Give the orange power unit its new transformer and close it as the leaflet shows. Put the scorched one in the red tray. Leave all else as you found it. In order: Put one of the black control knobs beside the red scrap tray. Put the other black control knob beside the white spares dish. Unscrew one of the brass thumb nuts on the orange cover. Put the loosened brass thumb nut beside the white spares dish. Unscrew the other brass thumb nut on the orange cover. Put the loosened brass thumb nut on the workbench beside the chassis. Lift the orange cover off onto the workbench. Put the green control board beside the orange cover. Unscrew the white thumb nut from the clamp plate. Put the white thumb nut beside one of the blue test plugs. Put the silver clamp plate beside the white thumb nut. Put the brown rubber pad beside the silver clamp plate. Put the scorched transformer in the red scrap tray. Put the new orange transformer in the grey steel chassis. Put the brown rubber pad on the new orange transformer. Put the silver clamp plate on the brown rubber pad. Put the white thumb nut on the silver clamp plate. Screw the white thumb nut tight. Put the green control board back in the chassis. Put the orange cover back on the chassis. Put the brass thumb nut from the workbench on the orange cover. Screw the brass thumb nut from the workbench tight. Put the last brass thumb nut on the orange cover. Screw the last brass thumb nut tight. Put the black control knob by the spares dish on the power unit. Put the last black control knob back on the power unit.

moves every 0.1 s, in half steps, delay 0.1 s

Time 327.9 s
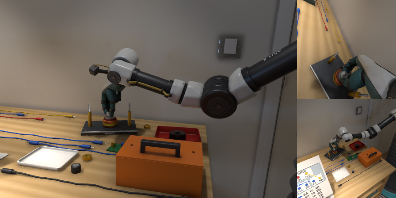C514 R463565457499600499455500590018t515530624i524563625m506563625r490540558l479540553e548535405

R504496497500576498500i499493498r499501499l500501499
R504496497500552498500t501515496i499494499m500492497
Rt501512497i499495499m500494497r500501499l500501499
Rr500501499
hold
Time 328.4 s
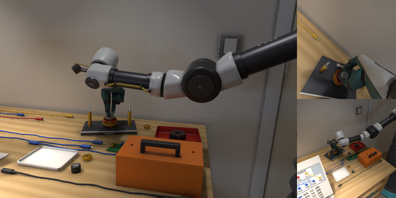C514 R463565457500600500508500600019t515530624i524563625m507563626r490542557l478542551e535523397

Rt501512497
Rt501507498i499497499m500496499
R504496497500498500500t500501500i500499500m500499500
R504496497500486500500t500498500i500502500m500502500
R504496497500460502500t500496500i500504500m500504500
R504496497500436502500t500496500i500504500
R504496497500414500500
